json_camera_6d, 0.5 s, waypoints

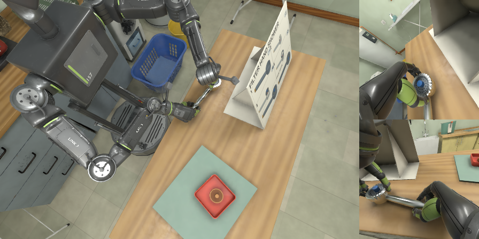R 74 -64 833, 50 -29 82, 78 57 -27, 10, tips 15 29 124, 16 63 125, 6 45 66, -10 42 59, -22 40 54. L 161 -185 832, 9 33 94, -31 90 -29, 62, tips 15 -8 124, 24 -86 125, 6 -84 125, -10 -40 64, -21 -39 58. Base. Camera 783, -9 -33 -94
{"right": {"position": [0.074, -0.064, 0.833], "rotation": [0.385, -0.773, -0.504, 0.777, 0.566, -0.275], "gripper": 0.010, "thumb": [0.015, 0.029, 0.124], "index": [0.016, 0.063, 0.125], "middle": [0.006, 0.045, 0.066], "ring": [-0.010, 0.042, 0.059], "little": [-0.022, 0.040, 0.054]}, "left": {"position": [0.161, -0.185, 0.832], "rotation": [0.946, 0.266, -0.185, -0.311, 0.905, -0.291], "gripper": 0.062, "thumb": [0.015, -0.008, 0.124], "index": [0.024, -0.086, 0.125], "middle": [0.006, -0.084, 0.125], "ring": [-0.010, -0.040, 0.064], "little": [-0.021, -0.039, 0.058]}, "base": [0.000, 0.000, 0.000]}

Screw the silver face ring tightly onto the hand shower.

{"right": {"position": [0.074, -0.064, 0.833], "rotation": [0.385, -0.774, -0.503, 0.777, 0.566, -0.275], "gripper": 0.000, "thumb": [0.016, 0.034, 0.123], "index": [0.016, 0.058, 0.124], "middle": [0.006, 0.045, 0.066], "ring": [-0.010, 0.042, 0.059], "little": [-0.021, 0.040, 0.054]}, "left": {"position": [0.162, -0.185, 0.832], "rotation": [0.510, 0.793, -0.333, -0.856, 0.507, -0.103], "gripper": 0.047, "thumb": [0.017, -0.046, 0.116], "index": [0.022, -0.066, 0.123], "middle": [0.006, -0.065, 0.120], "ring": [-0.010, -0.040, 0.059], "little": [-0.021, -0.039, 0.054]}, "base": [0.000, 0.000, 0.000]}
